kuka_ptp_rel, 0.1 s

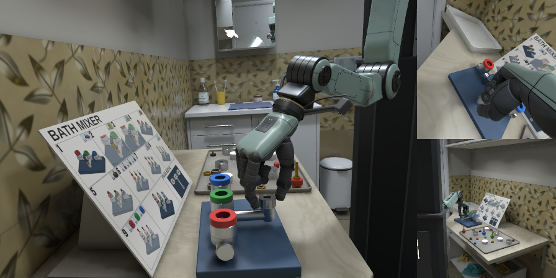R joints 11 8 96 -9 -68 14, 625 -119 85, 0 0 -100, 91 -42 0, 24, tips 20 26 148, 20 87 150, 8 52 88, -13 48 79. Torso joints 753. Base. Camera 1104 140 337, -75 -62 -23, -63 78 -7

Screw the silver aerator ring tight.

PTP_REL {A1 1.91, A2 0.35, A3 -0.50, A4 5.73, A5 -0.12, A6 -8.68}
GRIP(24.3)
